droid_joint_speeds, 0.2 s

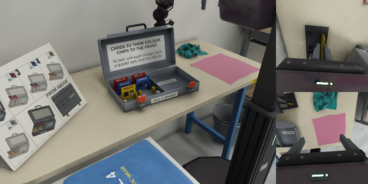R joints 120 41 -111 119 -79 19 165, 417 -154 328, 0 0 -100, 0 -100 0, 110. L joints 87 5 -128 60 -55 16 64, 555 70 77, -2 0 -100, -100 -5 2, 12. Torso joints 883. Base. Camera -532 871 638, 73 -44 -53, -52 -86 0

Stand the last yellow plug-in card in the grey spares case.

[0.00, 0.00, 0.00, 0.00, 0.00, 0.00, 0.00, 0.00, 0.00, 0.00, 0.00, 0.00, 0.00, 0.00, 0.00, 0.92, 0.000, 0.000, 0.000, 0.00]
